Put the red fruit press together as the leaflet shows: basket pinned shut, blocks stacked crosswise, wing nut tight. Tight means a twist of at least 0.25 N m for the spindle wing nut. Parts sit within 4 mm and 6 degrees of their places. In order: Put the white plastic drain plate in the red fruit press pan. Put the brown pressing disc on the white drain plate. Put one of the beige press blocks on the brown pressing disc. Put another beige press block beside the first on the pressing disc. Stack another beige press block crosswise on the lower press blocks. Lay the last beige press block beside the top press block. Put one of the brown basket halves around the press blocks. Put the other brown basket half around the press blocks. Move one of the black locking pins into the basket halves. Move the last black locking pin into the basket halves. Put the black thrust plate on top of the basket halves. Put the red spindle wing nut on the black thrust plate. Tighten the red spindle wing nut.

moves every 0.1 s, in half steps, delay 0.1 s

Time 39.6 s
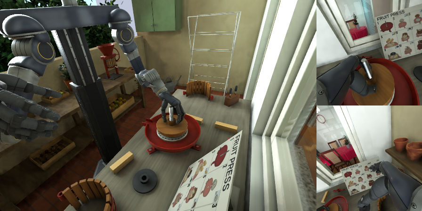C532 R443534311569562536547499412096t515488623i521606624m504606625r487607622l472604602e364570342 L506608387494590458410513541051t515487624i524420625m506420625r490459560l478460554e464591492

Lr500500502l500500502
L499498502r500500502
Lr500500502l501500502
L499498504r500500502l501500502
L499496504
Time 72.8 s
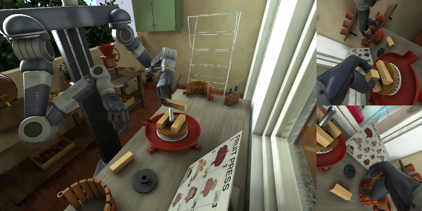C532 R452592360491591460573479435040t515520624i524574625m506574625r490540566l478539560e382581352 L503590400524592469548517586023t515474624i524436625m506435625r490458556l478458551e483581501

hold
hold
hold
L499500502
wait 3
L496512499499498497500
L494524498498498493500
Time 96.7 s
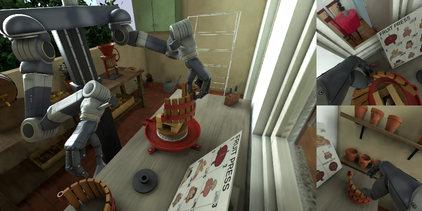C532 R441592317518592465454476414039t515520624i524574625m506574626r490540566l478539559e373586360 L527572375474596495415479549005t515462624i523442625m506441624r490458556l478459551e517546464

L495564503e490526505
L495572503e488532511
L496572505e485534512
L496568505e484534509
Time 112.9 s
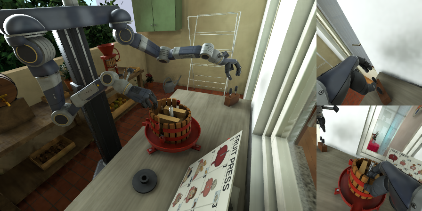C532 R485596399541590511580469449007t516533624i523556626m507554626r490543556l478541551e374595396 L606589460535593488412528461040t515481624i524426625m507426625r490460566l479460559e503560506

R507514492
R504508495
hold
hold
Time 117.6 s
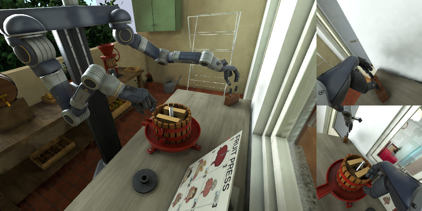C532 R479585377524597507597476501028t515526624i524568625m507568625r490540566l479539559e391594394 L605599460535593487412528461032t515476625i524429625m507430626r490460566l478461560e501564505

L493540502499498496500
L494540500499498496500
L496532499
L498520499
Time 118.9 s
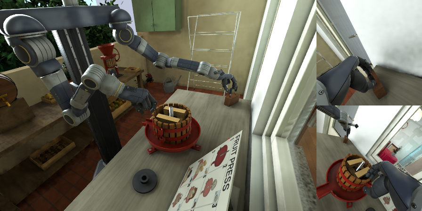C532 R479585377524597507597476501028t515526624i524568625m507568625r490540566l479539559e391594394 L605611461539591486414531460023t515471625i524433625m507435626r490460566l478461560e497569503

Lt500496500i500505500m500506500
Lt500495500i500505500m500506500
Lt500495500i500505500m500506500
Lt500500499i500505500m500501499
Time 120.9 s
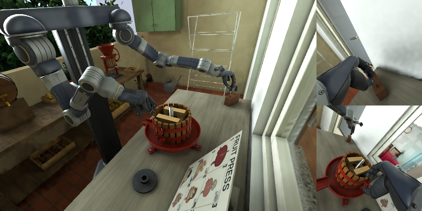C532 R479585372524597503596476513029t514525624i524569625m507569625r490540566l479539559e392594392 L605605461539591486414531460008t516466624i524445625m506442625r490459558l479460553e497568504

R491506453482470496500i500501500 L494442500e511478512
R491506453484470497500t501499500i500501500 L482442492500504500500t500489497r499498499l500499500
R490508454484470499500 L461442478500508500500
R490508454482470498500t500498500i500501500m500501500 L441440468500512500500
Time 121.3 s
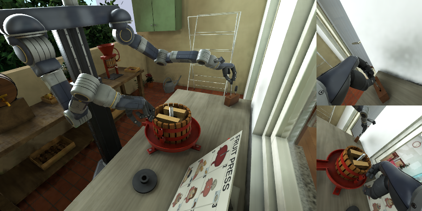C532 R477587361526596497590477537032t515524624i524570625m507571625r490540566l479539559e396592389 L602593459539591486413531461008t515466624i524445625m506442625r490458556l478458551e499565507

R488506454482470496500i500501500e527490477 L431436462501514503500t500487496m500508496e493494521
R489508452482472496500t500498500i500502500m500502500 L422436455501516503500t500486495i499505498e496490518
R491508453482472496500 L419440452499518502500t500484495i499506498m499509496e496494513
R491508453482470498500 L417450451499518502500t501483495e497496509
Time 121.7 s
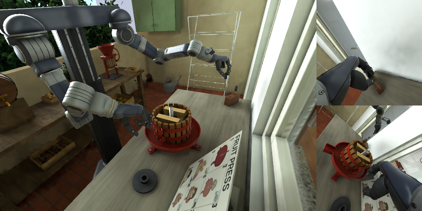C532 R476589351530595490579481559035t515522624i524572625m507572625r490540566l479539559e401590384 L587579451536591482409530471007t515466624i524446625m507442625r490457556l478458551e496564511

R490508454484470499500t500499500i500501500 L414460448502518501500m499510496e499498504
R490506454484470497500t500498500i500501500m499501500 L410468447502518501500t500484494i498506497e498502499
R488506454482470496500 L407478445501520503500e497506495
R489506458484474497500i500501500m500501500 L405488443501520503500e499508491
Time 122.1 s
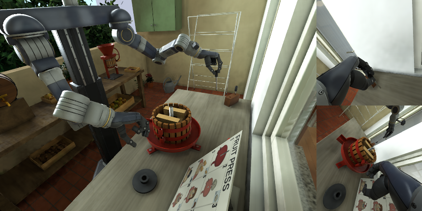C532 R474591341535593485562489577038t515520624i524573625m506573625r490540566l479539559e405587376 L568571439534592478406530484006t516465624i524446625m506442626r490457556l478458551e495564512

R492506466488480498500 L405492443501520503500e502508488
R494504475490486499500 L405494443499520502500e505508485
R494502485494490500500 L407496443499520502500e509508480
R496500494 L407496445501520503500e513506473
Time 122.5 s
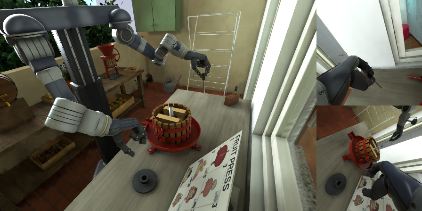C532 R473592334538591482551495586039t515520624i524574625m507574625r490540566l479539559e406585371 L548570427529592474404529498006t516465624i524446625m506442625r490457556l478458551e495566510

R498498499498498499500 L407494445501520503500e518504466
L410496447501518503500t499486495i499505498e522504461
L417496451501518503500t499488496i499504499m500509496e523502457
L431496460500514500500t499489497i499503499m500508496e520500460
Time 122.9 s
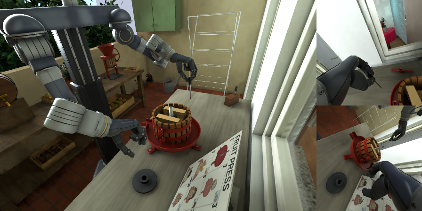C532 R473592333539591482549496587039t515520624i524574625m507574625r490540566l479539559e406584370 L526569414523593471405528513007t515466624i524446625m506442625r490457556l478458551e499567501

L451496471500510500500
L468498481499508502500
L480498491
L489498496500502500500
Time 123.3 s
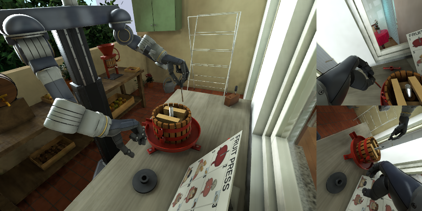C532 R473592333539591482549496587039t515520624i524574625m507574625r490540566l479539559e406584370 L519569410521593469406528519007t515466624i524446625m506443625r490457556l478458551e501568497

L494498498
R498500499
hold
hold
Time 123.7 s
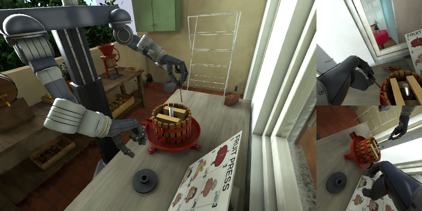C532 R473592333539591482549496587039t515520624i524574625m507574625r490540566l479539559e406584370 L518569409521593469406528519007t515466624i524446625m506443625r490457556l478458551e501568496

hold
L497508501508500503500
L498516499515500507500
L498520499515500507500
L496520499511500506500
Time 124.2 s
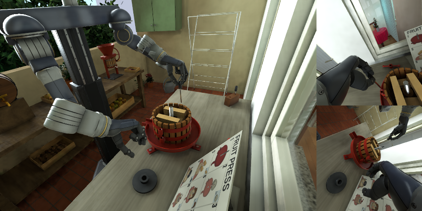C532 R473592333539591482549496587039t515520624i524574625m507574625r490540566l479539559e406584370 L518571409518595475405523521007t515466624i524446625m506443625r490457556l478458551e503567493

L496518501
L497516501
L497512501e497500508
L497508501
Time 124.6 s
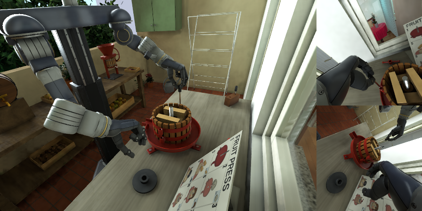C532 R473592333539591482549496587039t515520624i524574625m507574625r490540566l479539559e406584370 L518575409516596479405521522007t515466624i524446625m506443625r490457556l478458551e502568494

L499504502
hold
L497500501
hold
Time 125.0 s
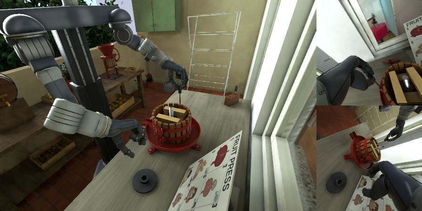C532 R473592333539591482549496587039t515520624i524574625m507574625r490540566l479539559e406584370 L518577409516596479405521522007t515466624i524446625m506443625r490457556l478458551e502568494

hold
L497514501
L498530499
L497538501t498488496i499502499
L497540501501500498500
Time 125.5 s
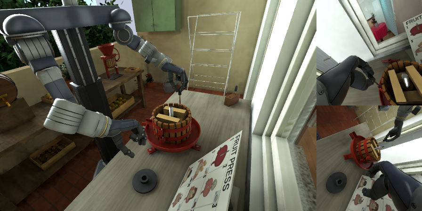C532 R473592333539591482549496587039t515520624i524574625m507574625r490540566l479539559e406584370 L518581409516596479405521522007t515466624i524446625m506443625r490457556l478458551e499570497

L499536502
L499532502e492504512
L497532501e492502510
L497534501
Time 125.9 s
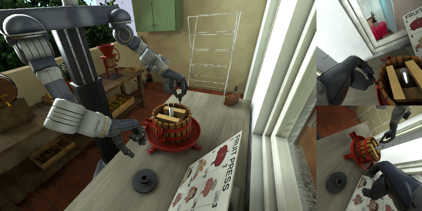C532 R473592333539591482549496587039t515520624i524574625m507574625r490540566l479539559e406584370 L518588409517596479405521522007t515466624i523445625m506442625r490457556l478458551e496572499

L497526501
L497514501
L497506501
hold
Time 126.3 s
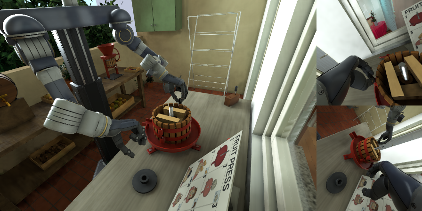C532 R473592333539591482549496587039t515520624i524574625m507574625r490540566l479539559e406584370 L518594409517596479405522522007t515466624i523445625m506442625r490457556l478458551e494573501

hold
hold
Lt499494498i500501500m500504498
Lt500499500i500501500m500501500
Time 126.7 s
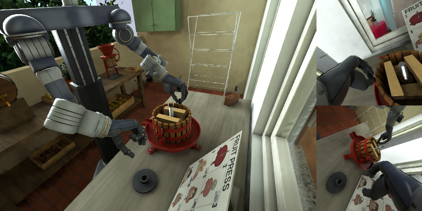C532 R473592333539591482549496587039t515520624i524574625m507574625r490540566l479539559e406584370 L518594409517596479405521522007t515466624i523445625m506442625r490457556l478458551e494573501

Lt500502500i500499500m500499500
L498498499t500503500i500497500m500498500
Lt500504500i500495500m500496500
Lt500507500i500490500m500492500r500501502l500501501
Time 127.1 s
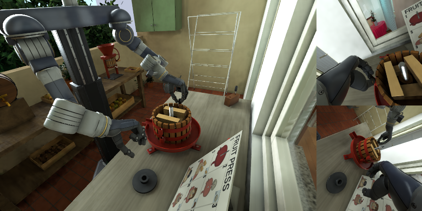C532 R473592333539591482549496587039t515520624i524574625m507574625r490540566l479539559e406584370 L518594409517596479405521522014t515469624i524442625m506439626r490457556l478458551e494573501

L497498501i500490500m500492500r501503503l501502505
Lr500501505l500501503
Lt500501500m500498500r500501503l501502504
Lr500500502l501502503
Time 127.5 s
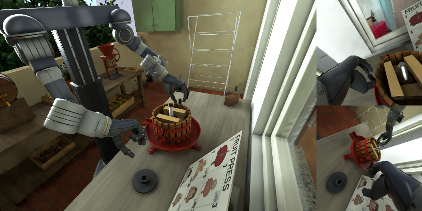C532 R473592333539591482549496587039t515520624i524574625m507574625r490540566l479539559e406584370 L518594409517596479405521522028t515475624i524432625m506431626r490459560l478460555e494573501

Lr500500502l501501503
Lr500500502
L497498501r500500502l500500502
Lr500500502
L497496501r500500502
Lr500500502
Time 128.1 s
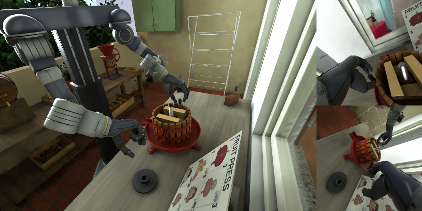C532 R473592333539591482549496587039t515520624i524574625m507574625r490540566l479539559e406584370 L518594409517596479405521522028t515475625i524432625m506431626r490459564l479461559e494573501

L497488501
L497474501
L498456499
L500442500e529484476
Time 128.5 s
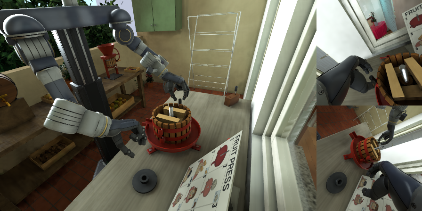C532 R473592333539591482549496587039t515520624i524574625m507574625r490540566l479539559e406584370 L518590409517596479405521522028t515475625i524432625m506431626r490459565l479461559e495572500

L497436501e534478474
L497434501e534476469
L497434501e532474467
L497434501e532472467
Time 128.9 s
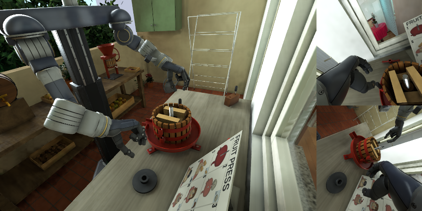C532 R473592333539591482549496587039t515520624i524574625m507574625r490540566l479539559e406584370 L518574409517596479405521522028t515475625i524432625m506431626r490459565l479461559e503567493

L506436515e527470482
L518438534500496500500e519472506
L540460549500492500500
L565496551499486497500
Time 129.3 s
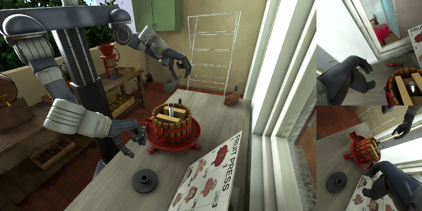C532 R473592333539591482549496587039t515520624i524574625m507574625r490540566l479539559e406584370 L521563414517596479404521520028t515475625i524432625m506431626r490459565l479461559e507562492

L580524552499480497500
L583534549499478497500e465518547
L583534547497478497500i500499501e470512540
L581532546497478497500e473512531
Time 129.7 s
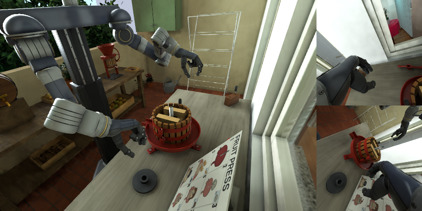C532 R473592333539591482549496587039t515520624i524574625m507574625r490540566l479539559e406584370 L541569426522596481403523504028t515475625i524432625m506431626r490459565l479461559e499566505

L581532548499478497500e476512521
R497498501 L583532549499480497500e480508514
L583532549497480497500t500501500m500499500e486506510
L581532548497478497500e494504506
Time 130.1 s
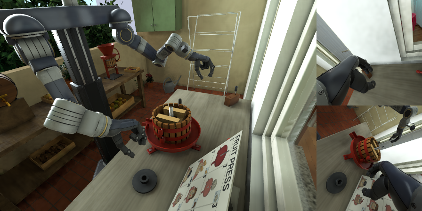C532 R473592333539591482549496587039t515520624i524574625m507574625r490540566l479539559e406584370 L558575435525595483403524490029t515475625i524431626m506431626r490459565l479461559e495567508

L581532546497478495500
L581530546499478496500
L581530546499478497500e511494491
L582530544497480497500e516488491
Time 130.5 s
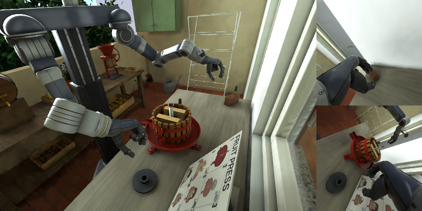C532 R473592333539591482549496587039t515520624i524574625m507574625r490540566l479539559e406584370 L576583445529595487407525474030t515476625i524431626m506430626r490459565l479461559e495568508

L583530547497480495500e519488487
L583530547499478496500e523488480
L582530544497478495500t500501500i500499500e530486474
L582528544497478495500e531482470
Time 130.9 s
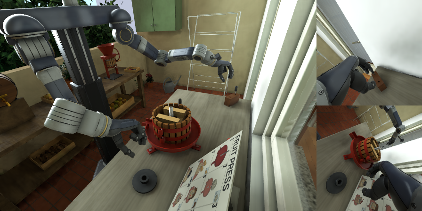C532 R473592333539591482549496587039t515520624i524574625m507574625r490540566l479539559e406584370 L595590456532594490412526460030t515476625i524431626m506430626r490459565l479461559e499565506

L576526543499480497500e534478467
L570524536499482497500e533476465
L556518529497486495500m500499500e532478467
L540510520499490496500
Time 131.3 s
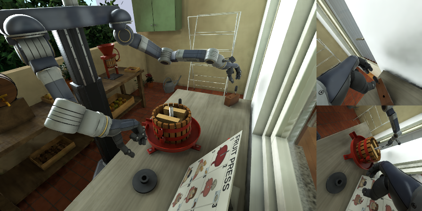C532 R473592333538591482549496587039t515520624i524574625m507574625r490540566l479539559e406584370 L612597465535594494419526447031t515477625i524430626m506430626r490459565l479461559e505561499

L523506512499492497500
L513502506
L505500504
L500498500
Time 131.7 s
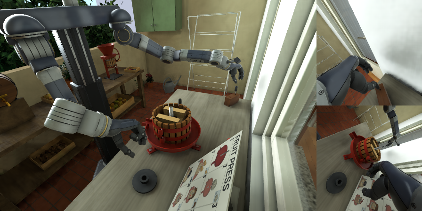C532 R473592333539591482549496587039t515520624i524574625m507574625r490540566l479539559e406584370 L618599468536593494422527443032t515477625i524430626m506429626r490459565l479461559e509558495

hold
hold
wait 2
L494510500501498496500
L491526501500498494500
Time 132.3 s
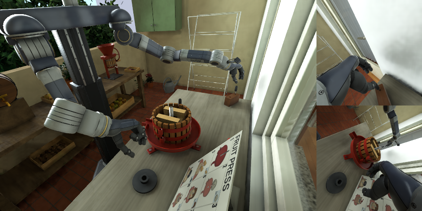C532 R473592333539591482549496587039t515520624i524574625m507574625r490540566l479539559e406584370 L618599468537593495422527443032t515477625i524430626m506429626r490459565l479461559e509558495

L492538499498500493500
L494540500
L494536500
L496526501501500498500
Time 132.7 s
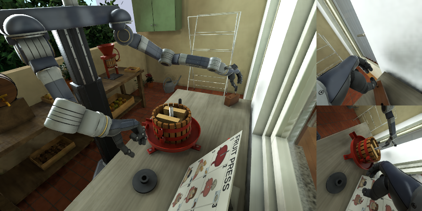C532 R473592333539591482549496587039t515520624i524574625m507574625r490540566l479539559e406584370 L617608468540591494424530443032t515477625i524430626m506429626r490459565l479461559e506563494

L497516501
L498508499
hold
hold
